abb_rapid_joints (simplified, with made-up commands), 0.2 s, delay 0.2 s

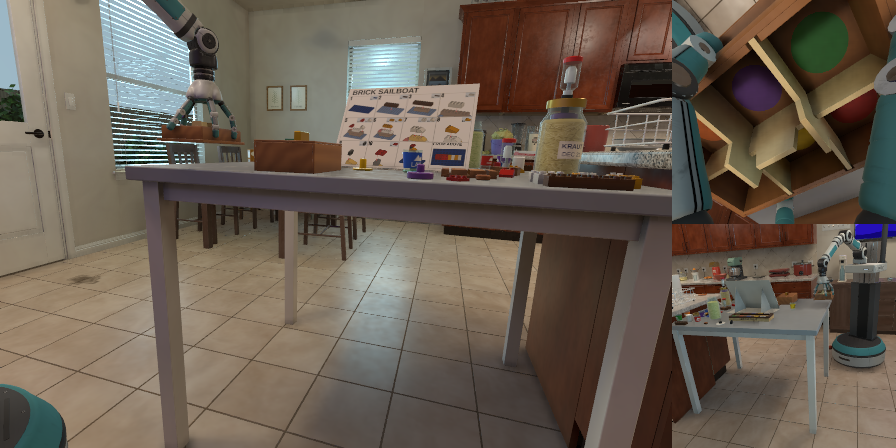R joints -4 57 68 0 55 62, 729 43 933, -1 0 -100, 51 -86 -1, 144, tips 0 -82 147, 108 -35 133, 46 64 147, -45 64 147, -108 -35 134. Torso joints 759. Base. Camera 286 -1011 888, 67 71 -21, 73 -68 3
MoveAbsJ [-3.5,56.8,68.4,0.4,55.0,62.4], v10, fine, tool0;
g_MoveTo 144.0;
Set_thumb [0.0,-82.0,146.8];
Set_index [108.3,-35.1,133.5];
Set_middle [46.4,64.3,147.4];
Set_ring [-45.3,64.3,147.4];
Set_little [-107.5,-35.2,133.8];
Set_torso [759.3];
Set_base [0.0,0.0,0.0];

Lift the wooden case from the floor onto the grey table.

MoveAbsJ [1.9,65.5,54.2,-0.2,60.3,57.9], v300, fine, tool0;
g_MoveTo 128.9;
Set_thumb [-1.0,-54.0,149.8];
Set_index [101.5,-32.8,139.3];
Set_middle [51.3,41.4,148.4];
Set_ring [-49.3,43.3,148.4];
Set_little [-102.4,-33.3,137.8];
